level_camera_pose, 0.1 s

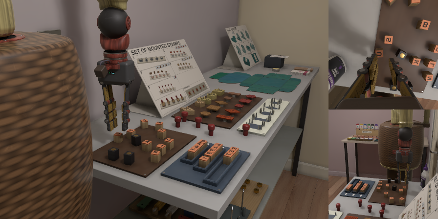R -128 329 856, 1 100 0, 95 -1 -30, 26. Camera 395, 0 32 95, 100 -1 0
R468582464501600500595499470026

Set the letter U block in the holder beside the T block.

R466583465501600500596499471026
